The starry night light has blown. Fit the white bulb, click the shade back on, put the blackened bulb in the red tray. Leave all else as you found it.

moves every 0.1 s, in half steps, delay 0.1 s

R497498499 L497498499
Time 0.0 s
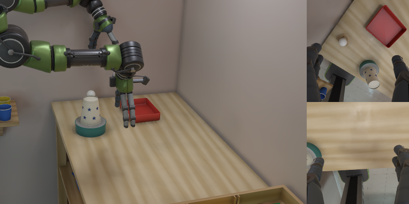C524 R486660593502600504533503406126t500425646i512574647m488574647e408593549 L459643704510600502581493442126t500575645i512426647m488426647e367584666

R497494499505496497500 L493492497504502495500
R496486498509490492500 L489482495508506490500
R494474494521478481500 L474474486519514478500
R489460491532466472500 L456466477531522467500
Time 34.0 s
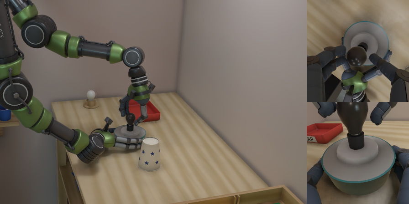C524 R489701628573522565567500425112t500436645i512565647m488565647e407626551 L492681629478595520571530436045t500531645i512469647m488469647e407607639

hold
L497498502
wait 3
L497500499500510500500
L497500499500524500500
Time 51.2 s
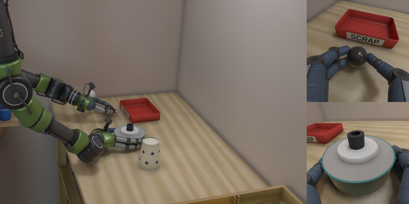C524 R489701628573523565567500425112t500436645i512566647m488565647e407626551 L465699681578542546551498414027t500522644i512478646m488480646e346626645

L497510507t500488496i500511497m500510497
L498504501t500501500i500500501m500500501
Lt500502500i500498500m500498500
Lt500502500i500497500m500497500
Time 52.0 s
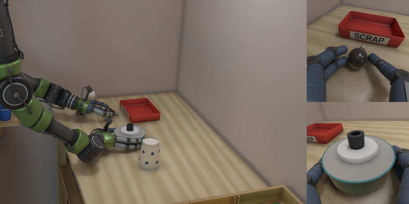C524 R489701628573523565567500425112t500436645i512566647m488565647e407626551 L465701683580537547551500414040t500529645i512471646m488473646e349626646

hold
Lt500501501
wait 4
L499500498
hold
hold
hold
L495490496
L487480492499502503500t500503500i500497500m500496500
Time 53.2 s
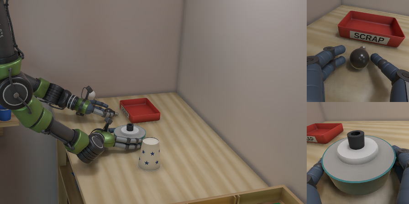C524 R489701628573523565567500425112t500436645i512566647m488565647e407626551 L465702683580537547551500414047t500533646i512469647m488469646e349626646

L476464489497500509500
L470452491494500516500
L468446499489498527500
L472448512485496536500
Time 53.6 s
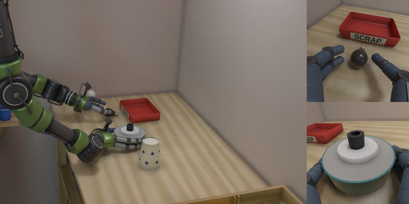C524 R489701628573522565567500425112t500436645i512566647m488565647e407626551 L462697681578542546550500414052t500535646i512466647m488466646e343626643

L475454524482494545500
L475460535481492551500
L474464541481490555500
L475466545483488557500
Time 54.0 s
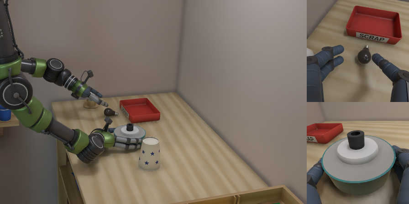C524 R489701628573523565567500425112t500436645i512566647m488565647e407626551 L458689684566563542551504414053t500535646i512466647m488466646e338625641

L476468547483488557500
L476470547483488557500
L479470548483488557500
L479472548484488559500
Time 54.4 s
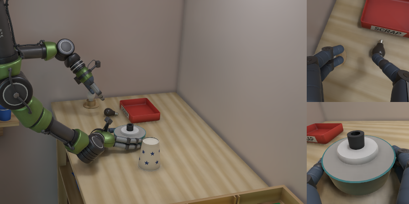C524 R489701628573523565567500425112t500436645i512566647m488565647e407626551 L453684691539584537554512416053t500535646i512466647m488466646e346626644

L480476549485488558500
L481480548485488558500
L485486543486488552500
L488492537489490545500
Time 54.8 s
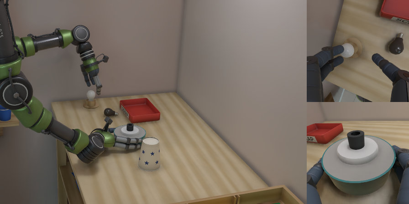C524 R489701628573523565567500425112t500436645i512566647m488565647e407626551 L449681699507595531554522419053t500535646i512466647m488466646e361626653

L489496524492494532500
L493498514496496519500
hold
hold
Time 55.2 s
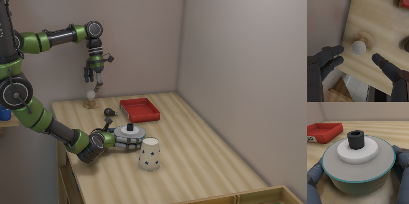C524 R489701628573523565567500425112t500436645i512566647m488565647e407626551 L447680705485596525552529420053t500535646i512466647m488466646e372623660

hold
L497512499
L497528502
L495548503
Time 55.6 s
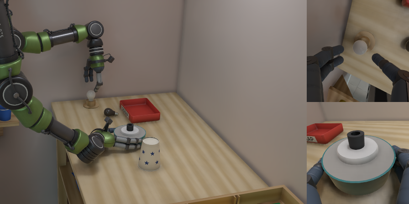C524 R489701628573523565567500425112t500436645i512566647m488565647e407626551 L447681705484595525552530420053t500535646i512466647m488466646e373623660

L493558504t500496500i500504500m500504500
L493554504t500495500i500505500m500505500
L493542504t500495500i500505500
L497524502t500495500i500505500m500505500
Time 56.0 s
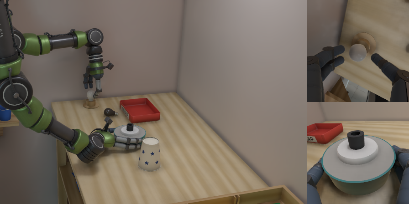C524 R489701628573523565567500425112t500436645i512566647m488565647e407626551 L446690706484595525552530420046t500532646i512469647m488469646e373623660

L498512501t500495500i500505500m500505500
Lt500495500i500505500m500505500
Lt500494500i500505500m500505500
Lt500494500i500505500m500505500
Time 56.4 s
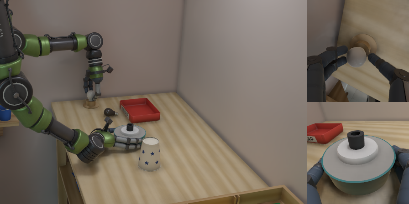C524 R489701628573523565567500425112t500436645i512566647m488565647e407626551 L445693706484595525552530420035t500526646i512475647m488474646e373623661

Lt500494500i500505500m500505500
Lt500500499i500506500m500499500
Lt500491497i500507498m500506498
Lt500482493i500513495m500513496
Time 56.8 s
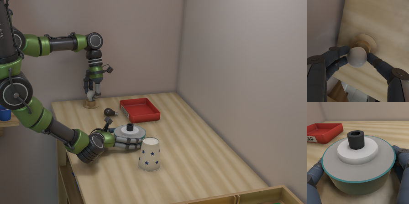C524 R489701628573523565567500425112t500436645i512566647m488565647e407626551 L446693706484595525552530420030t500524646i512478647m488475647e373623661

Lt500481493i500513495m500514496
L499494498t500483494i500512496
L499484498i500513496
L501466494
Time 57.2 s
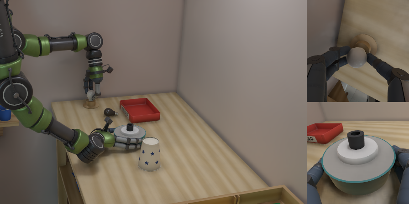C524 R489701628573523565567500425112t500436645i512566647m488565647e407626551 L445693706484595525552530420028t500522645i512478647m488476646e373623661

L504448488500498500500
L516438470500492500500
L531438446500486500500
L548448420500480500500
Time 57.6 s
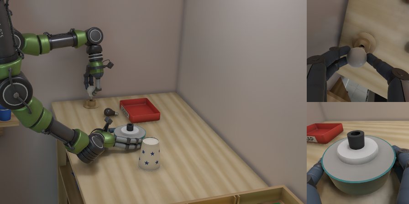C524 R489701628573523565567500425112t500436645i512566647m488565647e407626551 L446686704484596525553530420028t500522645i512479647m488476646e372623660

L560458398500474500500
L566468387500472500500
L571474379500470500500
L571478379500470500500
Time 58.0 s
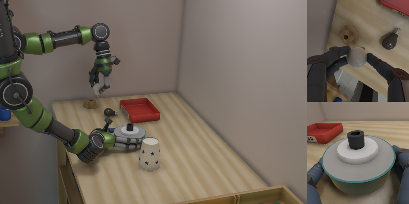C524 R489701628573523565567500425112t500436645i512566647m488565647e407626551 L456678689480595523563530428028t500522645i512479647m488476646e376622657

L571480379500470500500
L571482379499470498500
L571484379499470498500
L571486379499470498500
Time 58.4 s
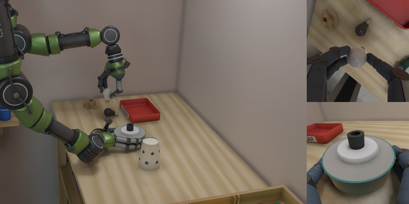C524 R489701628573523565567500425112t500436645i512566647m488565647e407626551 L470674666476595519576531442028t500522645i512479647m488476646e386619651

L571486379499470498500
L571490379499470498500
L571494379499470498500t500483494i500514495m500515496
L565502388499474498500t500481493i500516494m500516495
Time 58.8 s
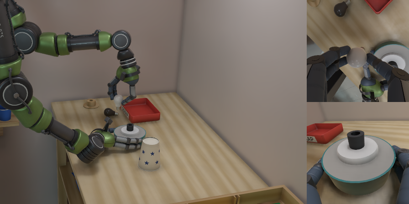C524 R489701628573523565567500425112t500436645i512566647m488565647e407626551 L482673646473595514585530456028t500522645i512479647m488476646e397614645

L554510404499476498500t500479491i500517493m500518494
L539516431499482498500t500478491i500518493m500519494
L521514460
L510510482
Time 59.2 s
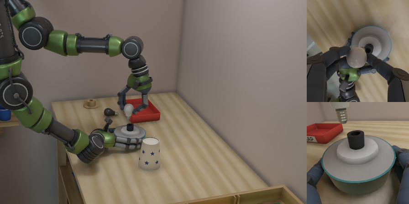C524 R489701628573522565567500425112t500436645i512566647m488565647e407626551 L491674632472595511589530467027t500522645i512479646m488477646e405609641

L501504494
hold
hold
hold
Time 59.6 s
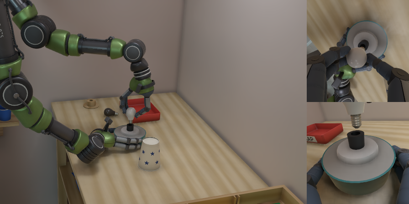C524 R489701628573522565567500425112t500436645i512566647m488565647e407626551 L492675629472595510590530469027t500522645i512479646m488477646e406608639

hold
L497498502
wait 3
L497502502
L499506503502500499500
L499512503
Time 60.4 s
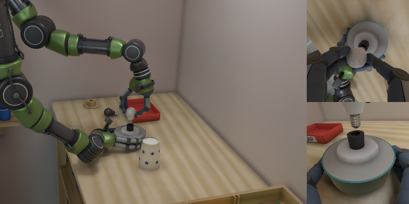C524 R489701628573522565567500425112t500436645i512566647m488565647e407626551 L492676629472596510590530469027t500522645i512479646m488477646e406608640

L499514503504500499500
L498514501
L498510501
hold
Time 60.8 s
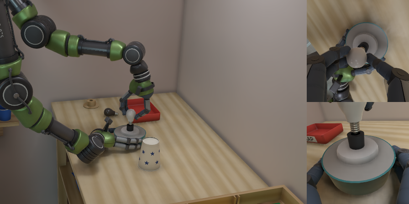C524 R489701628573522565567500425112t500436645i512566647m488565647e407626551 L492678630472595511590530469027t500522645i512479646m488477646e407607639

L497502499
hold
hold
L498502501t500477491i500519493m500520493
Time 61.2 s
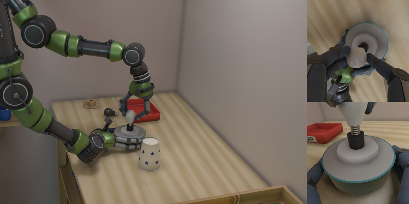C524 R489701628573522565567500425112t500436645i512566647m488565647e407626551 L492679630472595512590530469027t500522645i512479646m488477646e407607639

L498504501m500521493
L498508501499506498500i500520493
L499508498499518498500
L496508498500546500500
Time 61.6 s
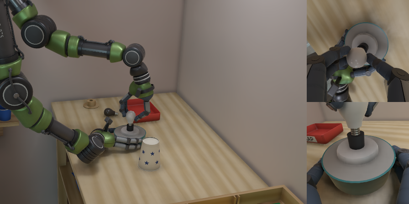C524 R489701628573522565567500425112t500436645i512566647m488565647e407626551 L492680630472595512590530469027t500522645i512479646m488477646e407607639

L497504495500576500500
L495502496500606500500
L494502494500628500500
L492502496500640500500
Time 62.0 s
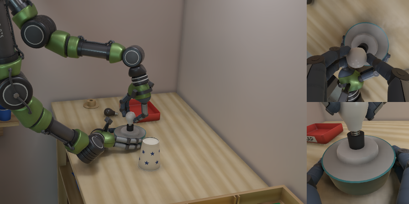C524 R489701628573522565567500425112t500436645i512566647m488565647e407626551 L492680629478595521573530438027t500521645i512479646m488477646e407607639

L491502497498644501500
L492502498498644501500
L490502499498644501500
L491502501498644501500
